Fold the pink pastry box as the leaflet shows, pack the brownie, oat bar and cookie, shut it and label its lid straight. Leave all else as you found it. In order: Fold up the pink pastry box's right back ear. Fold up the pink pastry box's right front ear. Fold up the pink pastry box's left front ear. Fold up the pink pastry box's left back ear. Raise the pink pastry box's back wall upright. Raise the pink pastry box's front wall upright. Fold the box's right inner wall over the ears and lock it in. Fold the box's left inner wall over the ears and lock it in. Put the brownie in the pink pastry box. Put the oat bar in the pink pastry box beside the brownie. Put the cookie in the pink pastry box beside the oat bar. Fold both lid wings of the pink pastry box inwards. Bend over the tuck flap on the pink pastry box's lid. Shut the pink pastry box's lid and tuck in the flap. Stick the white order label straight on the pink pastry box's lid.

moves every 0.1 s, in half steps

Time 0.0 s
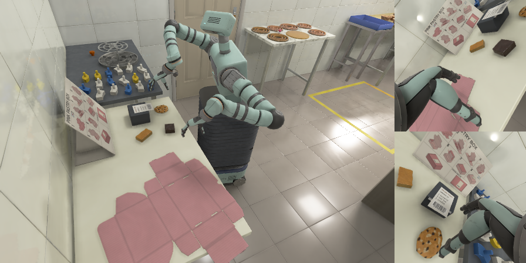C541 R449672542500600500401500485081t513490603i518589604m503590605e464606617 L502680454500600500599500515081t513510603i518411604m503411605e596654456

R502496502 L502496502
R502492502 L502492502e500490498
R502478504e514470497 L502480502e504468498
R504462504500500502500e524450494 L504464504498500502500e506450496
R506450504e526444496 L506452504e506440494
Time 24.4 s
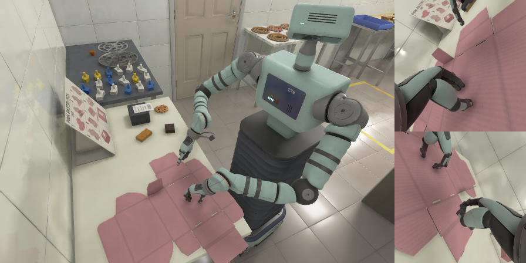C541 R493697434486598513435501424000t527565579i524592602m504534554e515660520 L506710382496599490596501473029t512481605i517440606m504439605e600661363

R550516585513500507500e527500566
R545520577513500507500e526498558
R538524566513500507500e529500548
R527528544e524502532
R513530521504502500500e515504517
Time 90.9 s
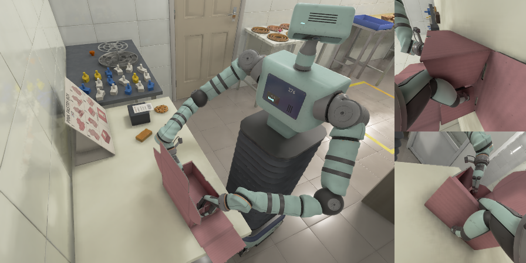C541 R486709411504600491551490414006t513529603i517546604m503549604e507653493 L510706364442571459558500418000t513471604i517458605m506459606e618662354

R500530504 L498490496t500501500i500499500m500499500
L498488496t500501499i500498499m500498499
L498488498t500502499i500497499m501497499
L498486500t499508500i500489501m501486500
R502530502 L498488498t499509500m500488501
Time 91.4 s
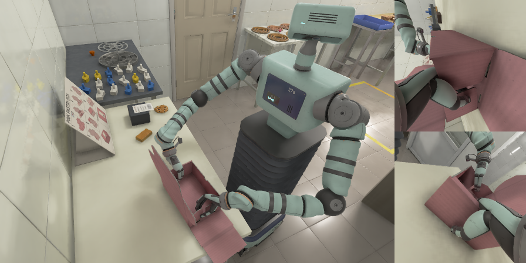C541 R486709411504599490551490414006t513529603i517546604m503549604e507654493 L511703363441569459558500418013t513476604i517450605m507450605e619661353

L498494498t500506500i500492501m499491500
Lt500502500
Lm498499500
L496500498t500499501
Li500499500
Lm499500500
L496502498t500499500
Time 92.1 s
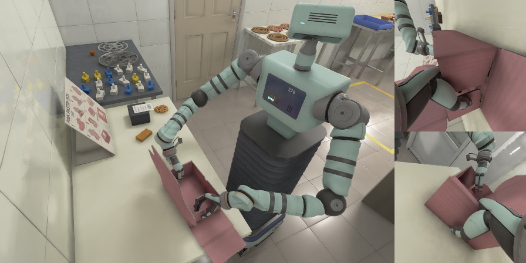C541 R486709411504599491551490414006t513529603i517546604m503549604e507654493 L511702363441569459558501418022t513480605i517445605m504445606e619661353

L494504496
hold
hold
L498502496505500492500t500498500i500501500m500502500
L500504494509500485500t500499500i500504500m500505500
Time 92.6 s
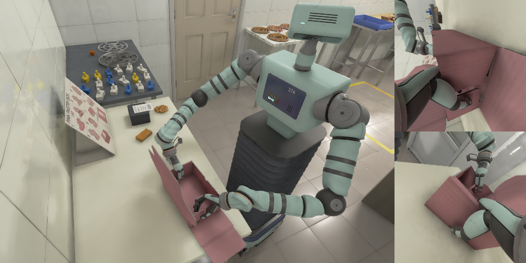C541 R486709411504599491550490414006t513529603i517546604m503549604e507654493 L510703363442571460558501418022t513479605i517444605m503445605e618660352

L499506492511500483500i500504500m500505500
L497504492513500483500i500505500m500506500
L499506492513500483500i500505500m500506500
L499506492511502483500i500505500m500506500
Li500505500m500506500
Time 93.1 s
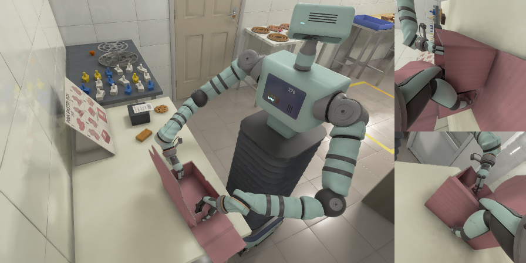C541 R486709411504599491551490414006t513529603i517546604m503549604e507654493 L511705361454583468557500418013t513478605i517452605m503454606e614655349

L498500498502500496500i500505500
Li500505500
Lt500489498i500505498m500503498
Lt500495500i500503500m500501500
Lt500494500
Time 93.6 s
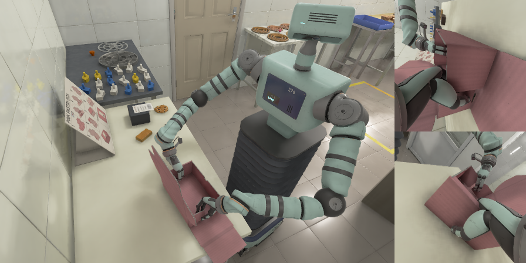C541 R486709411504599491551490414006t513529603i517546604m503549604e507654493 L512704361455584469557500418002t513473604i517459605m503459605e613654349

Lt500494499i500503499m500502499
Lt502483494i499511495m501507496
Lt503473487i498517490m501511493
Lt504472486i498517490
Lt504472485i498518490m500512493
hold
L498504500500500500500t503473486i498519490
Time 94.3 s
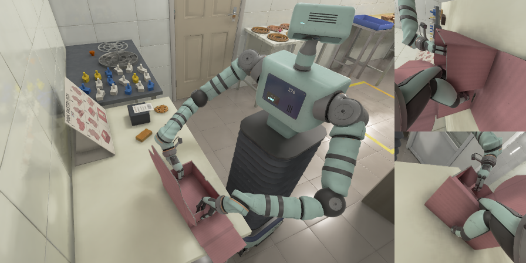C541 R486709411504599491551490414006t513529603i517546604m503549604e507654493 L511704361455584469557500418000t513469604i517460604m504460605e613654349

L498506500498500502500
L498506500
L498506500
L500506500498500502500
L500506502
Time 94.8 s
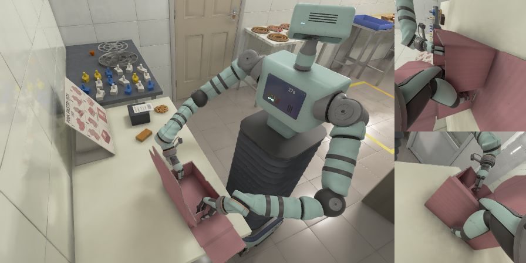C541 R486709410504600491551490414006t513529603i517546604m503549604e507653493 L512706361453582468557500418000t513470604i517461605m504460605e614655349

L500508502498500502500
L500508500
L500508500498500502500
L498508502
L498508500
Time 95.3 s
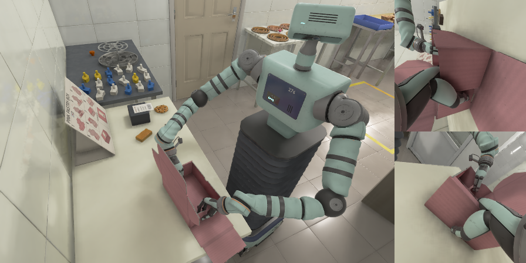C541 R486709410504600491551491414006t513529603i517546604m503549604e507653493 L512707362451581467557500418000t512470604i517461605m504460605e615656350

L498506500
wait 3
R500530506t501509498i500498499m500501500 Lt505472486i498518490
Rt501508498i500499499
R498532506t501507498
R499532508i500499500
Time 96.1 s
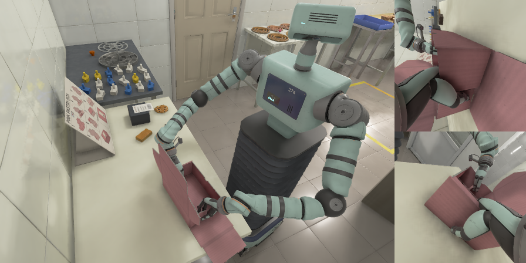C541 R486709410504600491551491414007t513528603i517547604m503550604e507653492 L512707361451581467557500418000t513470604i517461604m504460605e615656350

R497532510i500499500
Rt501507499
R497532510
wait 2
R497524510t501508497i500498499 L496506500500500500500t504473487i498516491
R497516510498500494500t502514495i500494498m500498500 L498506500t504476489i498514493m500510494
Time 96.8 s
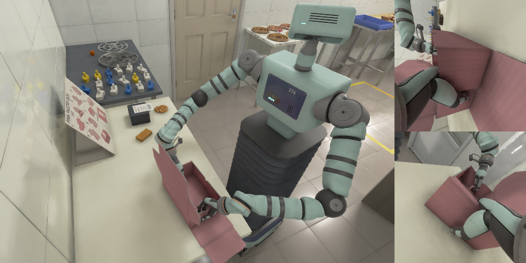C541 R486709411503600492551491414007t513529604i518547604m503550604e507653493 L512707361451581467557501418000t513470604i518461604m504460605e615656350

R499508510t502516494i499492497m500497499 L498506500498498502500t504478490i498513493
R499500510t502517494i499492497 L498506502t504479491i498512494m500509495
R499492508m500498499 L500506502498500502500t503480492i498511495
R498486506496502494500i500492497 Li498509495m500508495
R502486504 L502504500498500500500t504481493i498509496
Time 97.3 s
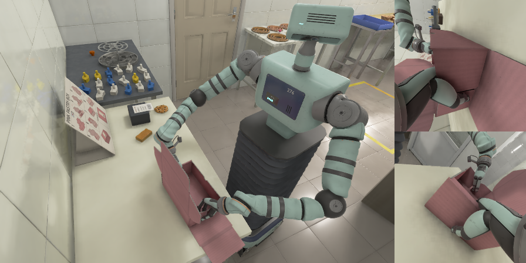C541 R486708412505600493550491414005t512529604i517546604m503548603e507653494 L512707362450579466557501418000t513471604i519462604m505461605e617657350

Li498507497
Rt503518493 Li498506497
hold
hold
Li499506497
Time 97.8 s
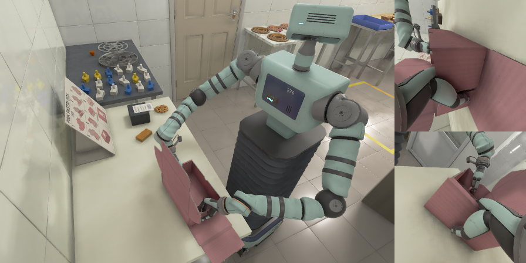C541 R486707412506600492550491414005t512529604i517546604m503548603e507653495 L512707361450579465557500418000t513472604i518462604m506461604e617657350

R502494502496500498500
Rt503519493m500499500
hold
hold
R502492502498500500500t501510497i500497499 Lt506473487i497511494m499511494
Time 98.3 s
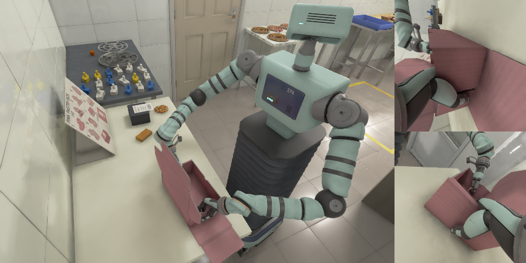C541 R486707412505600492550491414006t512528604i517546604m503547604e507653495 L512707361450579465557500418000t513472604i519462604m506461604e617657350

R504492500502500504500t500500499i500499500m500500499 L502502502498500502500t506470485i497514493m499512493
R504492498502500506500t500499500i500501500m500501500 Lt506469484
R504492498502500506500t500499500i500502500m500502500 Li497515492m501512493
R506494498504498506500t500499500i500502500m500503501 L502504500500500502500
R506494498506498506500t500498500i500502500m500503500 L502502500498500502500
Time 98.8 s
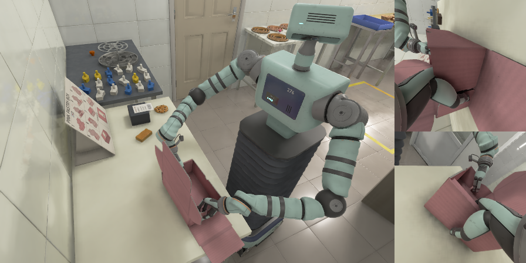C541 R487706411499600496551497414012t512524605i518549605m503550604e506652495 L512707362448578464557500418000t513471604i518462604m503461605e617658350

R504494496507500508500t501492500i500510500m500510501 L502502500498500502500
R504494496505500508500t501489499i500515500m500512501 L502504500
R504496500502500504500t501492500i500515500m500510501 L502504500498500502500
Rt500497500i500510500
Ri500501500m500502500
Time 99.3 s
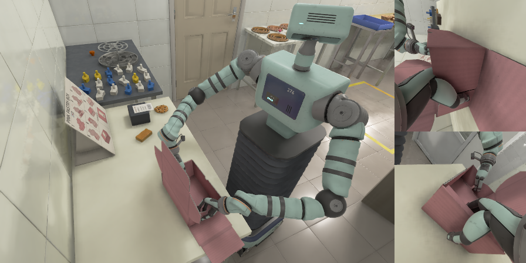C541 R487705411495600499551502414038t513515604i518567605m503564605e505651495 L512707362448577464557500418000t513471604i518462604m503460605e617658351

R500498500t500501500i500497500
hold
hold
Ri500498500m501499500 L502502498498500504500
Rm500499500 L502500498498500506500
Ri500498501m500499500 L502500498496500506500
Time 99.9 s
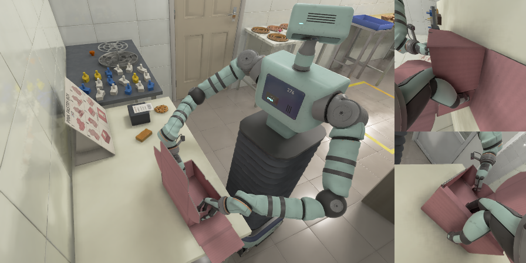C541 R487705411495600499551502414036t513516604i518564605m503564605e505651495 L512707361446576464556500417000t513471604i518462604m503460605e618658351

L502500498496500506500
L502500500
Ri500498500
hold
Ri500498499
Rt500502500i500496499m500497500
